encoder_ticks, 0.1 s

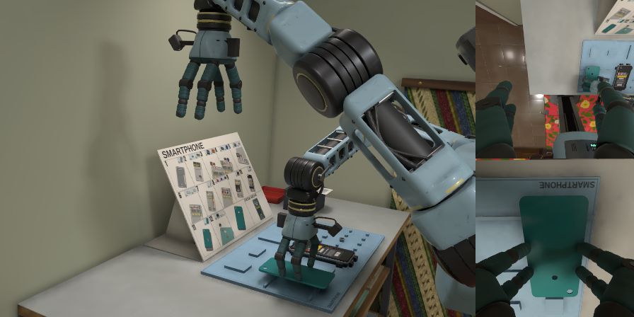R joints 107 27 -113 109 -80 71 167, 414 -61 45, 0 0 -100, 0 100 0, 58, tips 19 -37 121, 19 37 122, -19 37 122, -19 -37 122. L joints 138 6 -126 35 -40 115 -66, 522 153 410, 0 0 -100, 0 -100 0, 112, tips 19 66 131, 19 -66 131, -19 -66 131, -19 66 131. Torso joints 602. Base. Camera 80 869 497, 46 -86 -21, -88 -48 5
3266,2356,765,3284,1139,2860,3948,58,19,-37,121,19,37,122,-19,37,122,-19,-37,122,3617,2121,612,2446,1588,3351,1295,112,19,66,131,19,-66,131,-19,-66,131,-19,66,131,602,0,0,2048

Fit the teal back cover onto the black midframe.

3288,2475,745,3342,1128,2875,3887,43,19,-31,120,19,26,120,-19,26,120,-19,-26,120,3617,2121,612,2446,1588,3351,1295,112,19,66,131,19,-66,131,-19,-66,131,-19,66,131,602,0,0,2048
